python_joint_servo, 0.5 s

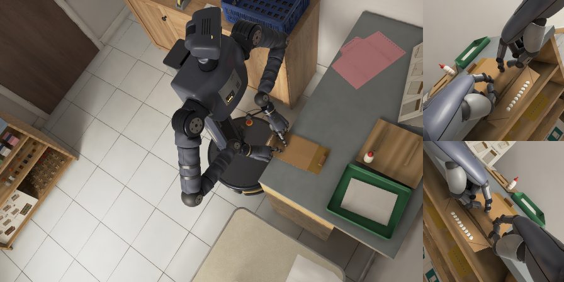R joints 24 48 -96 125 -32 -60 83, 294 -77 796, 20 11 -97, 86 45 23, 0, tips 33 78 94, 28 109 121, 6 40 64, -10 38 59, -22 37 55. L joints 5 38 -77 122 -33 -61 70, 292 41 795, 21 -10 -97, -90 37 -23, 0, tips 33 -78 94, 29 -113 120, 5 -40 64, -10 -38 59, -22 -38 54. Torso joints 771. Base. Camera 717 -478 2454, -40 18 -90, 81 53 -25
right.servo_j([0.415, 0.832, -1.679, 2.176, -0.560, -1.040, 1.449])
right.gripper.move(0.000)
right.move_thumb(0.033, 0.078, 0.094)
right.move_index(0.028, 0.109, 0.121)
right.move_middle(0.006, 0.040, 0.064)
right.move_ring(-0.010, 0.038, 0.059)
right.move_little(-0.022, 0.037, 0.055)
left.servo_j([0.088, 0.668, -1.338, 2.136, -0.573, -1.061, 1.225])
left.gripper.move(0.000)
left.move_thumb(0.033, -0.078, 0.094)
left.move_index(0.029, -0.113, 0.120)
left.move_middle(0.005, -0.040, 0.064)
left.move_ring(-0.010, -0.038, 0.059)
left.move_little(-0.022, -0.038, 0.054)
torso.move(0.771)
base.move(0.000, 0.000, 0.000)

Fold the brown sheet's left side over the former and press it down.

right.servo_j([0.539, 0.816, -1.667, 2.218, -0.364, -1.045, 1.338])
right.move_index(0.029, 0.109, 0.122)
right.move_little(-0.021, 0.037, 0.056)
left.servo_j([0.098, 0.663, -1.338, 2.129, -0.542, -1.071, 1.209])
left.move_thumb(0.033, -0.078, 0.095)
left.move_index(0.029, -0.105, 0.123)
